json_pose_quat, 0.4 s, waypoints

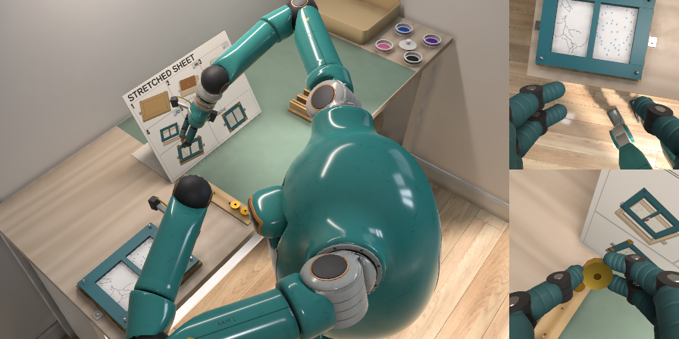R 415 -333 962, 42 3 -91, 5 -100 -1, 17, tips 0 -17 145, 12 16 147, -12 18 145. L 361 70 1026, 31 -9 -95, -48 -87 -8, 62, tips 0 46 146, 12 -34 147, -12 -33 147. Base. Camera 101 682 1990, 8 -66 -74, -100 -10 -2
{"right": {"position": [0.415, -0.333, 0.962], "rotation": [0.009, -0.976, -0.023, -0.216], "gripper": 0.017, "thumb": [0.000, -0.017, 0.145], "index": [0.012, 0.016, 0.147], "middle": [-0.012, 0.018, 0.145]}, "left": {"position": [0.361, 0.070, 1.026], "rotation": [0.003, 0.954, -0.252, 0.163], "gripper": 0.062, "thumb": [0.000, 0.046, 0.146], "index": [0.012, -0.034, 0.147], "middle": [-0.012, -0.033, 0.147]}, "base": [0.000, 0.000, 0.000]}

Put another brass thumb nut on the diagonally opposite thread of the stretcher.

{"right": {"position": [0.433, -0.348, 0.979], "rotation": [0.011, -0.964, -0.036, -0.263], "gripper": 0.002, "thumb": [0.000, -0.002, 0.138], "index": [0.012, 0.000, 0.141], "middle": [-0.012, 0.011, 0.143]}, "left": {"position": [0.332, -0.011, 0.984], "rotation": [0.003, 0.937, -0.328, 0.120], "gripper": 0.045, "thumb": [0.000, 0.032, 0.146], "index": [0.012, -0.031, 0.147], "middle": [-0.012, -0.030, 0.147]}}
